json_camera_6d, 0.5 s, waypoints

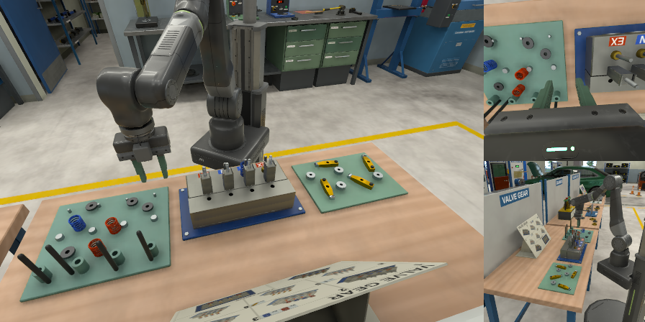R -219 34 605, 2 77 63, 96 -18 19, 41. Base. Camera 561, -1 -78 -63
{"arm": {"position": [-0.219, 0.034, 0.605], "rotation": [-0.266, -0.607, 0.749, 0.964, -0.184, 0.193], "gripper": 0.041}, "base": [0.000, 0.000, 0.000]}

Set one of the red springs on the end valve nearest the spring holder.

{"arm": {"position": [-0.347, 0.135, 0.620], "rotation": [-0.274, -0.601, 0.750, 0.962, -0.185, 0.203], "gripper": 0.041}, "base": [0.000, 0.000, 0.000]}
